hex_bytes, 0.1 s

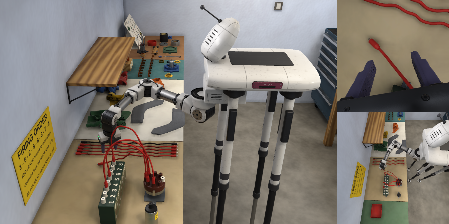R -317 1085 1528, -11 97 19, 87 1 49, 60. Base. Camera 1202, 0 49 87, 100 0 0

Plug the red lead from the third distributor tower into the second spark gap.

85378287E84F872709751800800800
